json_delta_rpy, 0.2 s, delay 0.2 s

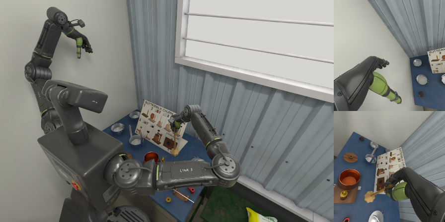R 449 -168 338, 1 0 -100, 46 89 1, 0, tips 15 40 124, 25 56 126, 6 51 124, -10 43 58, -22 41 52. L 393 432 685, 0 0 -100, -92 -39 0, 96, tips 15 12 123, 21 -106 124, 4 -106 125, -13 -107 122, -28 -104 102. Base. Camera -165 -481 961, 70 42 -58, 53 -85 2

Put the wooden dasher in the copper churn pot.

{"right": {"position": {"x": -31.4, "y": 29.1, "z": 9.8}, "rotation": {"roll": 0.3, "pitch": 0.3, "yaw": 7.8}, "index": {"index_x": 0.6, "index_y": 1.8, "index_z": 1.0}}}
